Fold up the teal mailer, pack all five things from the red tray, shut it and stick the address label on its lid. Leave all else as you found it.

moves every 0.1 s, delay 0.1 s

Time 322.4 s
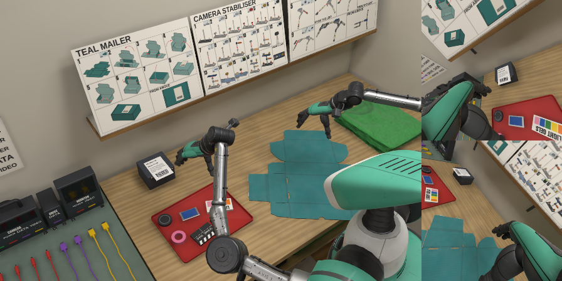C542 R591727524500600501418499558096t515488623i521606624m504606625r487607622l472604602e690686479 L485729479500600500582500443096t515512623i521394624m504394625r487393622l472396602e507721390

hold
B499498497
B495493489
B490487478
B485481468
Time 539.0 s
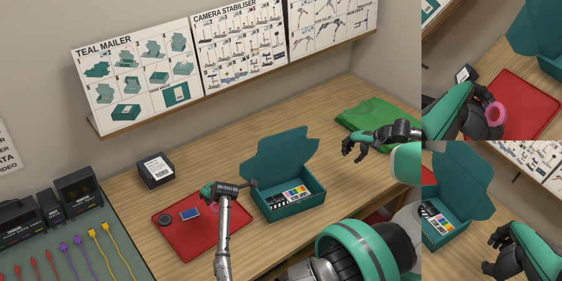C542 R627748511488599502437491577033t515523625i521571626m504571625r487572622l473574609e726706457 L504764467500600500536500407043t515486624i521427626m504427625r488433622l472409609e508729359

L553494523
L553496524
L554498524
L554499524500499500500
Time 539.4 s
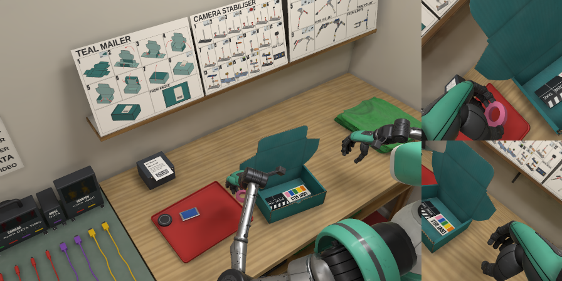C542 R627748511488599502437491577033t515523625i521571626m504571625r487572622l473574609e726706457 L527761477500600500535500406043t515486624i521427626m504427625r488433622l472409609e514736373

L554499524500498500500
L554499524e524507539
L553499524500499500500t499488498e525504538
L553500524500499500500e529503537
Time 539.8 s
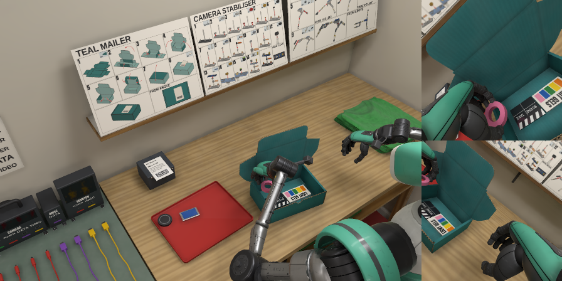C542 R627748511488599502437491577033t515523625i521571626m504571625r487572622l473574609e726706457 L550761488500600500537500407043t515485624i521427626m504427625r488433622l472409609e524741390

L553500523500499500500e533501535
L552503523501499500500e534500532
L545517520501499500500e530502522
L535533516t502488499
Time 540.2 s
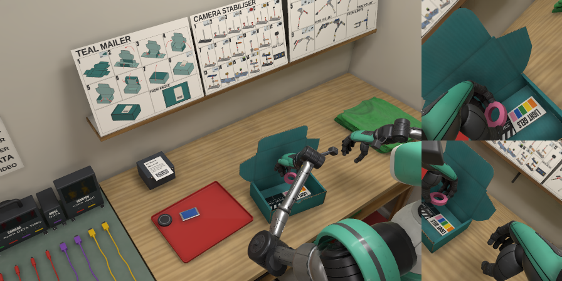C542 R627748511488599502437491577033t515523625i521571626m504571625r487572622l473574609e726706457 L573762498500600500539500408043t513485624i521427626m504427625r488433622l472409609e537742405

L519546510
L506551505
L499536501
hold
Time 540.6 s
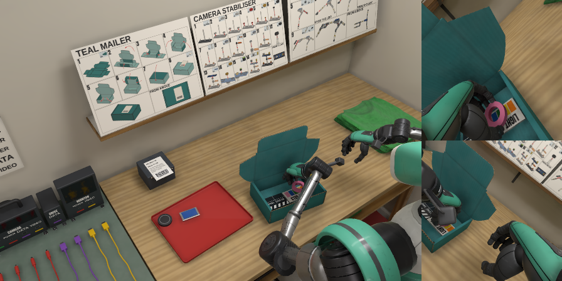C542 R627748511488599502437491577033t515523625i521571626m504571625r487572622l473574609e726706457 L580781502499600499539500408043t514486624i521427626m504427625r488433622l472409609e546745407

hold
L499500499
L499500499500499500500
hold
L500502499
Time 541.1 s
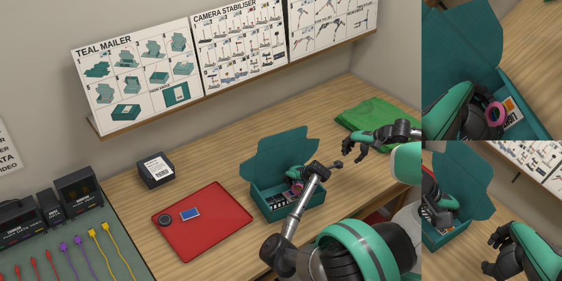C542 R627748511488599502437491577033t515523625i521571626m504571625r487572622l473574609e726706457 L580782502500600500540500408043t514486624i521427626m504427625r488433622l472409609e546746406

L500506499
L500509499
L500510499
L500507499
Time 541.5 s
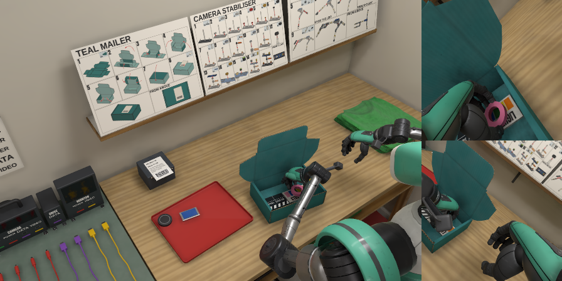C542 R627748511488599502437491577033t515523625i521571626m504571625r487572622l473574609e726706457 L580784502500600500540500408043t514486624i521427626m504427625r488433622l472409609e546747405

L500503499
hold
hold
L499502500
L499503500
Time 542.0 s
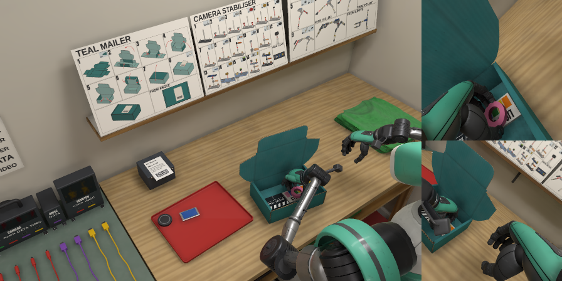C542 R627748511488599502437491577033t515523625i521571626m504571625r487572622l473574609e726706457 L580786501500600500540500408043t514485624i521427626m504427625r488433622l472409609e546747405

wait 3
Lt500494500i499504500m500502500
Lt500499500i500500501m500500501
Lt500501500i500499500m500499500r500499500l500499500
Lt500501500i500498500m500498500r500498500l500498499
Lt500502500i500497499m500497500r500497500l500497499
Lt500502500i500497500m500496501r500496500l500496499
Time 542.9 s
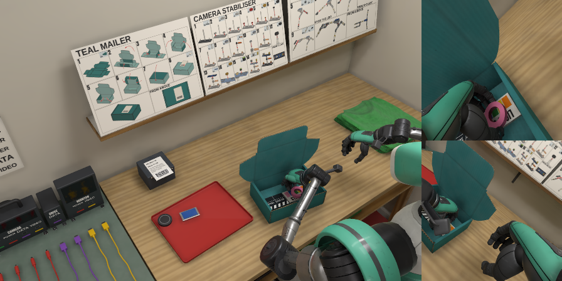C542 R627748511488599502437491577033t515523625i521571626m504571625r487572622l473574609e726706457 L580787501500600500540500408046t514488624i521426626m504427625r488433622l473410609e546747405

Lt500508500i500487500m500487501r500489500l500493497
Lt501506500i500489500m500485501r500488500
Lt501502500i500493499m500483500r500488500l500496499
L500500500500500499500t501498500m500495500r500492500l499499500
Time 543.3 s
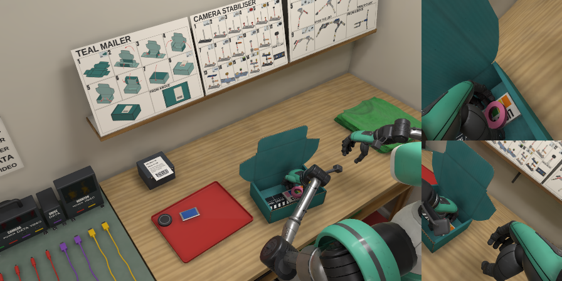C542 R627748511488599502437491577033t515523625i521571626m504571625r487572622l473574609e726706457 L580787501499600500540500408062t514494625i521416626m504418626r488423622l473406607e546747405

Lt500497500i500501500m500502500l499501500
Ll500503501
Ll500503501
Ll500503501
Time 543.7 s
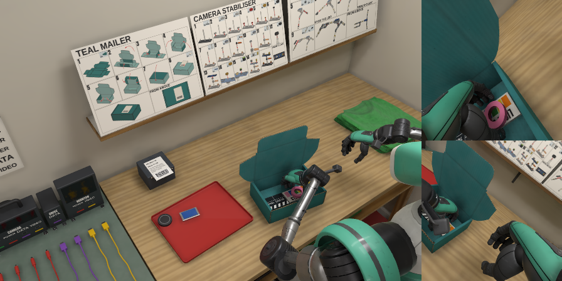C542 R627748511488599502437491577033t515523625i521571626m504571625r487572622l473574609e726706457 L580787501500600500540500408062t515491624i521415626m504414625r488415622l472406607e546748404

L500486500l500504502
L501461498l500504501e494491508
L497444495l500504501e489487510
L489443491l500501500e486487507
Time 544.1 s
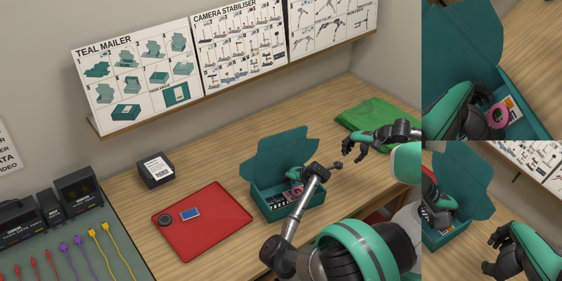C542 R627748511488599502437491577033t515523625i521571626m504571625r487572622l473574609e726706457 L580780501500600500540500408061t515491624i521415626m504415625r488415622l472410609e545746406

L475455486l500501500
L458474480499501500500
L446491476499502500500
L442498475
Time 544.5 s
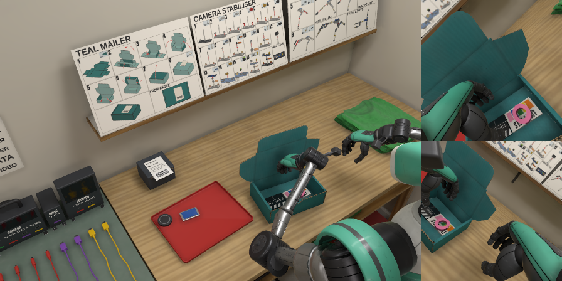C542 R627748511488599502437491577033t515523625i521571626m504571625r487572622l473574609e726706457 L569761495500600500540500408061t515491624i521415626m504415625r488415622l472413609e536742404

L442500475500501500500
L443501475500502500500e468492460
L443500476e470488460
L443500476499501500500e474486461
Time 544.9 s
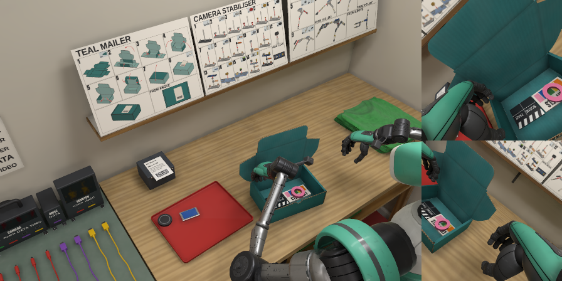C542 R627748511488599502437491577033t515523625i521571626m504571625r487572622l473574609e726706457 L544761485500600501537500407061t515491624i521415626m504415625r488415622l473413609e522741387

L443501476499501500500
L442502478500501500500
L441504483
L440507491500499500500
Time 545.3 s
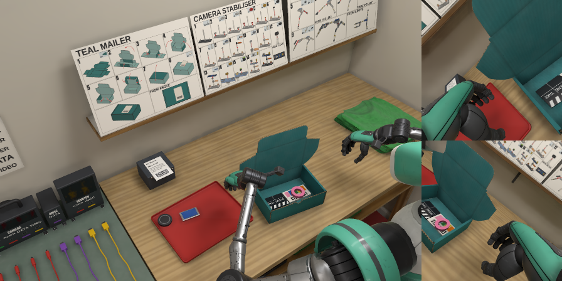C542 R627748511488599502437491577033t515523625i521571626m504571625r487572622l473574609e726706457 L520761475500600500535500406061t515491624i521415626m504415625r488415622l472413609e512735371

L440511498500498500500
L440513504500497501500
L440514508500496501500
L441515509500496500500
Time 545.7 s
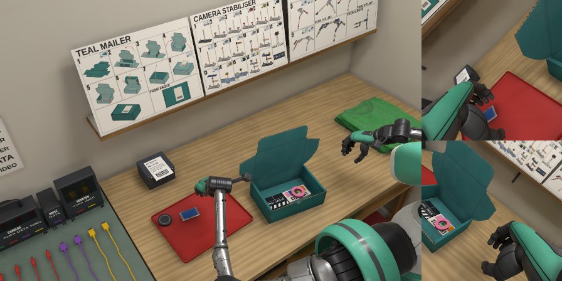C542 R627748511488599502437491577033t515523625i521571626m504571625r487572622l473574609e726706457 L494766473500600500538500407061t515491624i521415626m504415625r488415622l472413609e509731367

L454512507
L479506504
L496501501
hold
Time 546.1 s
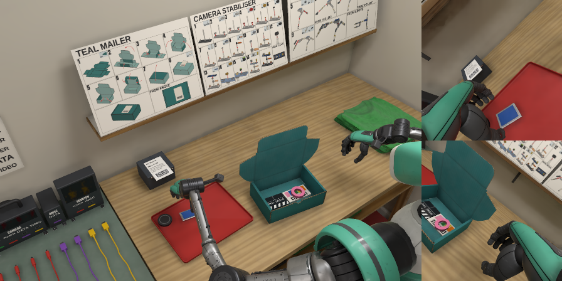C542 R626748511488599502437491577033t515523625i521571626m504571625r487572622l473574609e726706457 L475771475501600500541499409061t515491624i521415626m504415625r488415622l472413609e510730373

hold
hold
L500515503t500498500i500502500m500502500r500502500l500501500
L500529505500500501500t500496500i500501500m500501500
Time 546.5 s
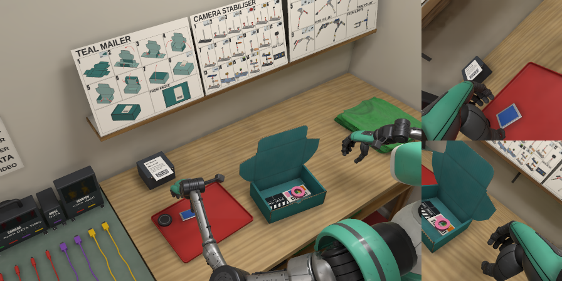C542 R627748511488599502437491577033t515523625i521571626m504571625r487572622l473574609e726706457 L475770475501600500541500409061t515491624i521415626m504415625r488415622l472413609e510730373

L501535504t500499500m500502500r500501500
L501533502t500497500i500501500
L500525501t500501500
L500514500
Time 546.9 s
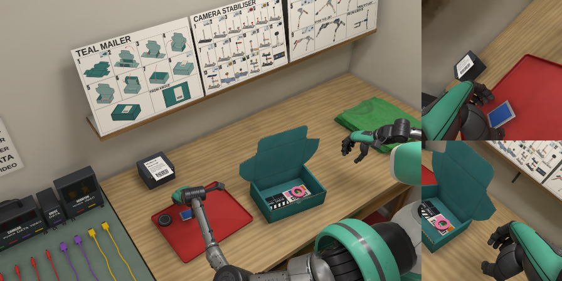C542 R627748511488599502437491577033t515523625i521571626m504571625r487572622l473574609e726706457 L475784477500600500541500409057t515489624i521417626m504417625r488416622l473414609e513734375

L500509500
L500508500
L500505500
hold
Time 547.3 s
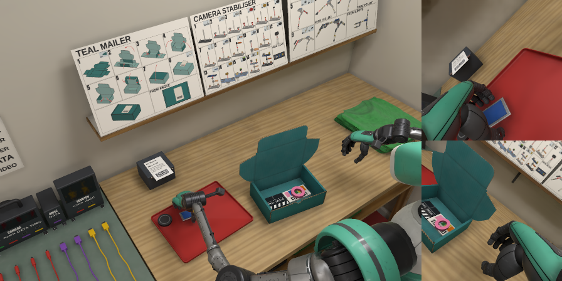C542 R627748511488599502437491577033t515523625i521571626m504571625r487572622l473574609e726706457 L475789477500600500541500409058t515490624i521417626m504417625r488416622l473414609e514736376

hold
Lt500497500i500502500m500503500r500503500l500503500
Lt500495500i500504500m500505500r500505500l500505500
Ll500505500
Li500505500m500505500r500505500l500505500
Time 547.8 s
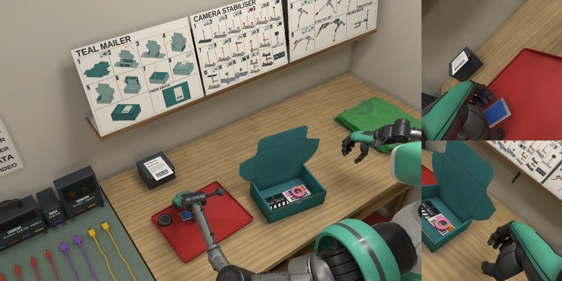C542 R627748511488599502437491577033t515523625i521571626m504571625r487572622l473574609e726706457 L475789477500600500541500409056t515490624i521418626m504419625r488419622l473417609e514736376

Lt500495500i500505500m500505500r500505500l500505500
Li500505500m500505500r500505500l500505500
Lt500495500i500506500m500505500r500505500l500505500
Lt500495500i500506500m500505500r500505500l500505500
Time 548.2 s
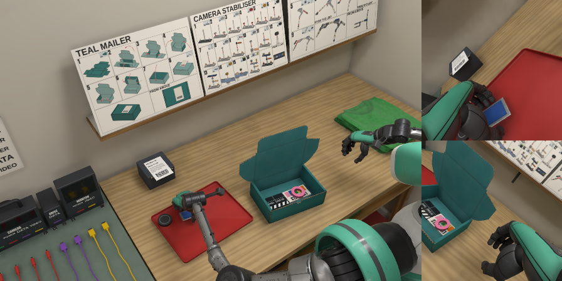C542 R627748511488599502437491577033t515523625i521571626m504571625r487572622l473574609e726706457 L475789477500600500541500409048t515487624i521423626m504425625r488425622l473423609e514736376

Lt500495500i500506500m500505500r500505500l500505500
Lt500495500i500507500m500506500r500505500l500505500
Lt500494500i500507500m500501500r500505500l500505500
Lt500499500i500507500r500505500l500505500
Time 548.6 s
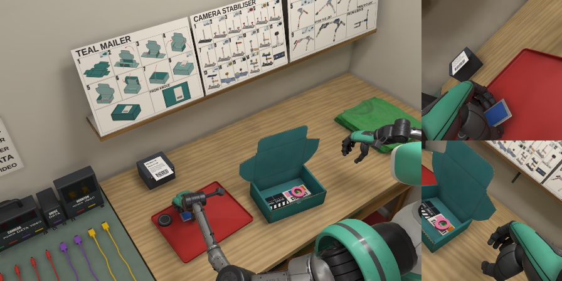C542 R627748511488599502437491577033t515523625i521571626m504571625r487572622l473574609e726706457 L475789477500600500541500409041t515485625i521429626m504430626r488431622l472429609e514736376

Lt500497499i500503499m500502499r500506500l500505500
Lt500492499i500505498m500504499r500501499
Lt501486498i500506498m500505499r500502499
Lt501485498i500507498
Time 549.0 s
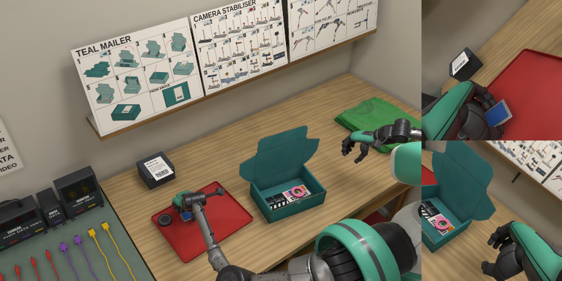C542 R627748511488599502437491577033t515523625i521571626m504571625r487572622l473574609e726706457 L475789478499600501541501409039t515486624i521432626m504432625r487434622l472435609e514736376

Lr500501500
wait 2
L501499499
L501495499
L500491500
L501486500
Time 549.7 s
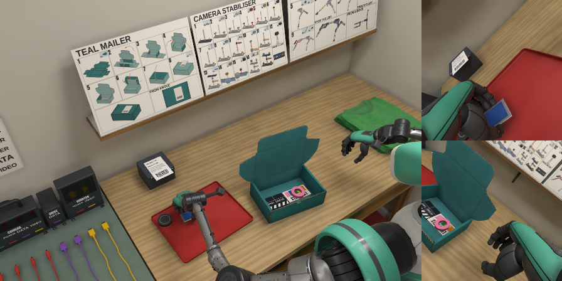C542 R627748511488599502437491577033t515523625i521571626m504571625r487572622l473574609e726706457 L475788477500600500541500409038t515484624i522432625m504432626r487434622l472436609e514735376

L505470499
L513455497
L530457495500502500500
L546468493500503500500e494494483
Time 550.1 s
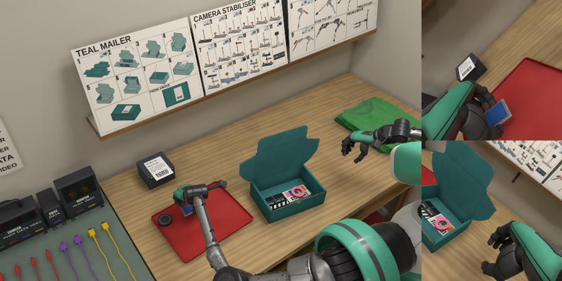C542 R626748511488599502437491577033t515523625i521571626m504571625r487572622l473574609e726706457 L478776477499600500541500409038t515484624i522432625m504432626r487434622l472436609e511733373

L554477491499503500500
L557481492499503499500
L558485496500503499500
L558487502
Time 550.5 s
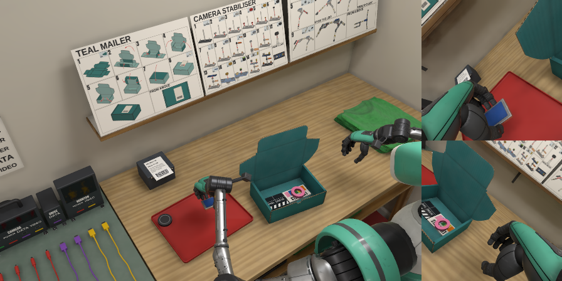C542 R627748511488599502437491577033t515523625i521571626m504571625r487572622l473574609e726706457 L499765474499600500537501407038t515484624i522432625m504432626r487434622l472436609e510732367

L558491510
L558495517499499499500
L557498521
L555498523500499500500
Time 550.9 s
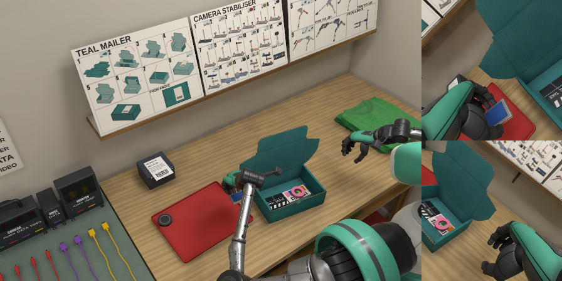C542 R627748511488599502437491577033t515523625i521571626m504571625r487572622l473574609e726706457 L524761477500600500537500407038t515484624i522432625m504432626r487434622l472436609e514737374

L555499523500498500500t499486498i499507499m500505498r500502499
L553503523
L546516521500499500500
L536532517500499500500r501500500e521510516
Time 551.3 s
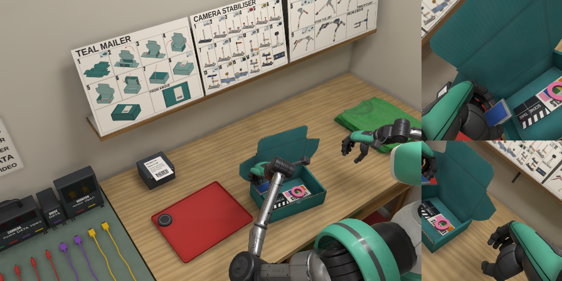C542 R627748511488599502437491577033t515523625i521571626m504571625r487572622l473574609e726706457 L547762487500600500539500408038t515484624i521431626m504432626r487435621l472436609e525742391

L521547510e514511502
L507551504
L500534501
L499513499
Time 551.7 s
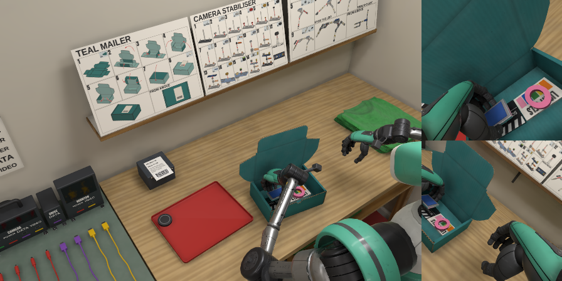C542 R627748511488599502437491577033t515523625i521571626m504571625r487572622l473574609e726706457 L558779493499600499540500408038t514484624i521431626m504431626r488435621l472436609e532746394

L499501499t502487498r499499500
hold
hold
hold
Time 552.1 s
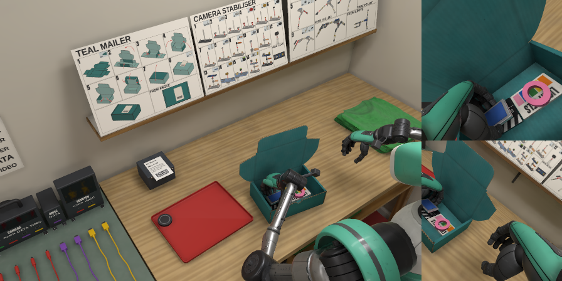C542 R627748511488599502437491577033t515523625i521571626m504571625r487572622l473574609e726706457 L557782492499600500539500408038t515484624i521431626m504432626r488434621l472436609e532747393

hold
L499499500500499500500
hold
hold
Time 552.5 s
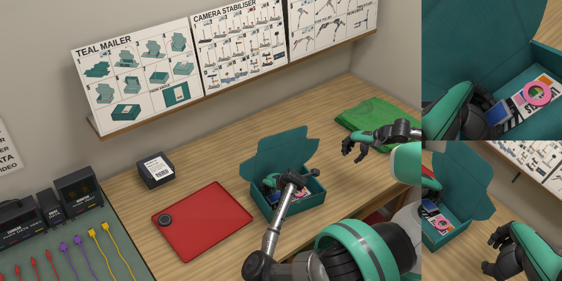C542 R627748511488599502437491577033t515523625i521571626m504571625r487572622l473574609e726706457 L557782492500600500540500408037t515484624i521431626m504432626r487434621l472436609e532747392

hold
L500504499
L501508499500501500500
L501510498
L500508498
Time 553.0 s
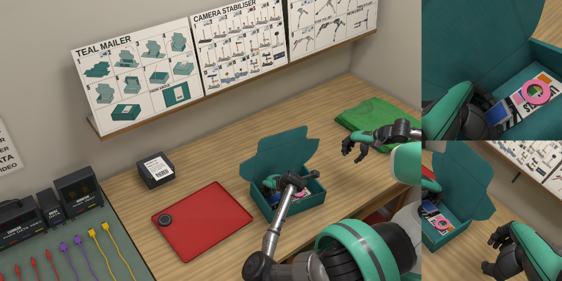C542 R627748511488599502437491577033t515523625i521571626m504571625r487572622l473574609e726706457 L557785492500600500539500408037t515484624i521431626m504432626r487434621l472436609e533747392

L500505499
L500501500501500499500
Lt499487498
L500500500500500500500
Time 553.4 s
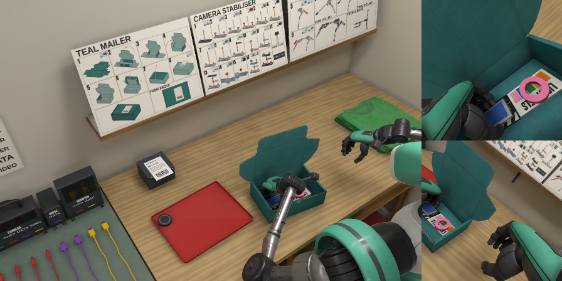C542 R627748511488599502437491577033t515523625i521571626m504571625r487572622l473574609e726706457 L557786492500600500539500408037t515484624i521431626m503432625r487434621l472436609e533748391

hold
L500501500
L500502500
hold
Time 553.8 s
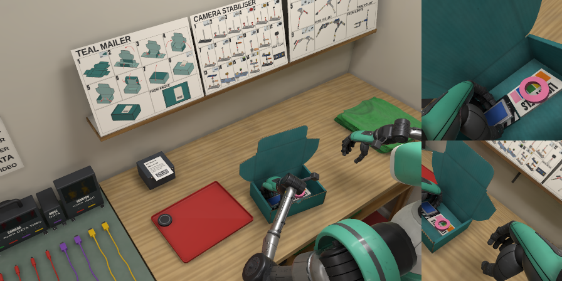C542 R627748511488599502437491577033t515523625i521571626m504571625r487572622l473574609e726706457 L558787492500600500539500408037t515484624i521431626m503432625r487434621l472436609e533748391

hold
Lt500493499i500504499m500503499
Lt501500500i500501500m500501500
Lt500501500i500499500m500499500r500499500l500499500
Lt500501500i500498500m500498500r500498500l500498500
L500502499t500501500i500496500m500497500r500497500l500497500
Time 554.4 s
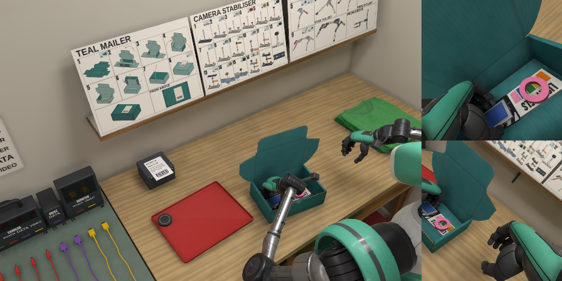C542 R627748511488599502437491577033t515523625i521571626m504571625r487572622l473574609e726706457 L558787492500600501539501408040t515486624i521431626m503431625r487433621l472435609e533748391

Lt500502500i500496500m500496500r500496500l500496500
Lt500507500i500485500m500489500r500488500l500488500
Lt500510500i500479499m500485500r500484500l499481500
Lt500506500i500478499m501488500l500484500
Lt500501500i500493500m501492500r500492500l501491500
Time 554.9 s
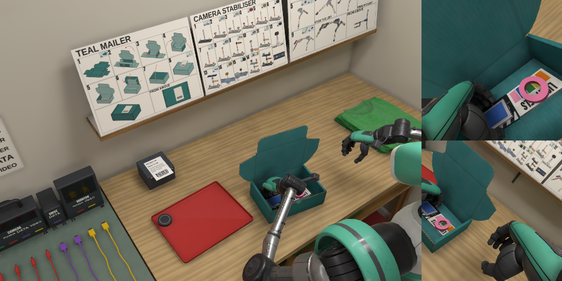C542 R627748511488599502437491577033t515523625i521571626m504571625r487572622l473574609e726706457 L558787492500600500539500408057t515492624i521419626m503421625r487422621l472423610e533748391

Lt500497500i500502500m500497500
L500499500i500506501m500499500l500497500
hold
hold
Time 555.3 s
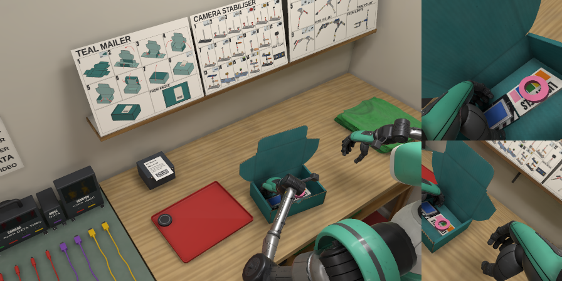C542 R627748511488599502437491577033t515523625i521571626m504571625r487572622l473574609e726706457 L558787492500600500539500408065t515493624i521413625m504414625r487414621l473413610e533748391

hold
Ll500499499
L500486499
L501461498l500498499
L497445496
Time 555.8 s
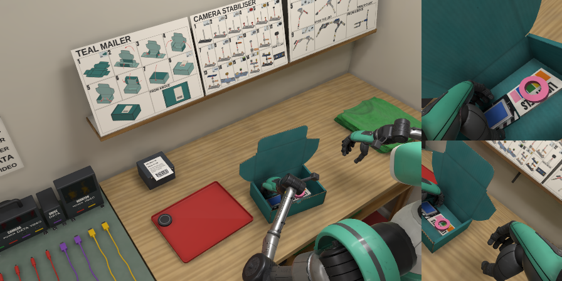C542 R627748511488599502437491577033t515523625i521571626m504571625r487572622l473574609e726706457 L558785492500600500539500408063t515492624i521414626m504414625r487414621l473413610e533748391

L491443492500498500500l499497499e487485508
L477455487499496500500
L459474481499493500500
L447490477499492500500
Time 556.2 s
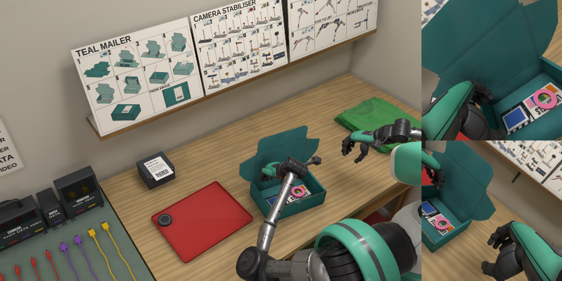C542 R627748511488599502437491577033t515523625i521571626m504571625r487572622l473574609e726706457 L553763489500600501542501409063t515492624i521414626m504414625r487414621l473413610e527743393

L443498477500491500500
L443500477500491500500
L444501477500491500500
L443502480500489500500
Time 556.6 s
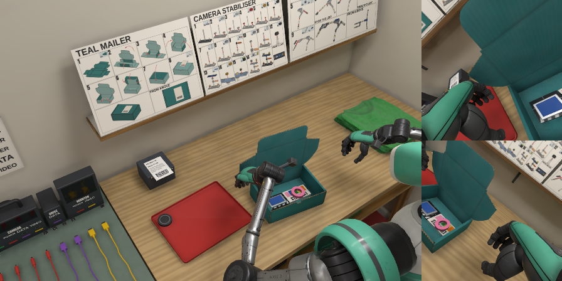C542 R626748511488599502437491577033t515523625i521571626m504571625r487572622l473574609e726706457 L529761479500600501553500416063t515492624i521414626m504414625r487414621l473413610e518740380

L442503484499487500500e486488479
L441505489499485500500
L440507494500482500500
L440509498500481500500
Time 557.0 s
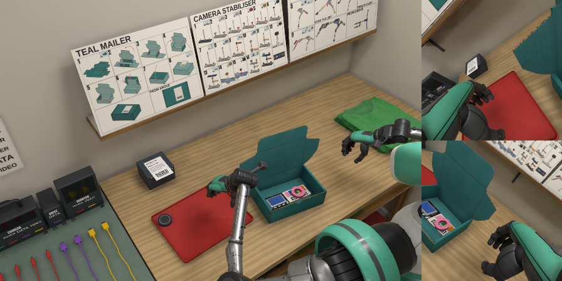C542 R627748511488599502437491577033t515523625i521571626m504571625r487572622l473574609e726706457 L504762472500600500568500427063t515492624i521414626m504414625r487414621l473413610e513735371

L441509500500480501500
L441508501500480501500
L440509500500480501500
L440509500500480501500
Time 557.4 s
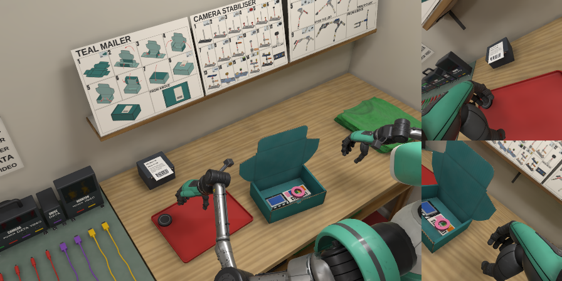C542 R627748511488599502437491577033t515523625i521571626m504571625r487572622l473574609e726706457 L478766471501600500586499450063t515492624i521414626m504414625r487414621l473413610e513734375

L440509501500480501500
L455507501500484501500
L480504501
L496500501
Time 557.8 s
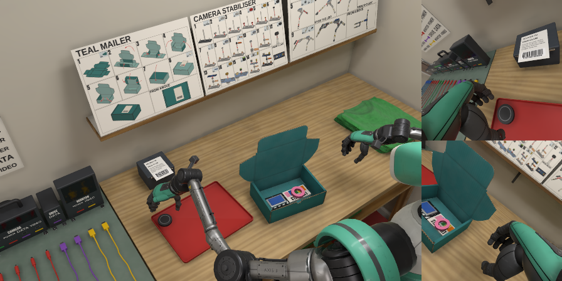C542 R626748511488599502437491577033t515523625i521571626m504571625r487572622l473574609e726706457 L454770471502600500597498475063t515492624i521414626m504414625r487414621l473413610e513730387

hold
L501499500
hold
hold
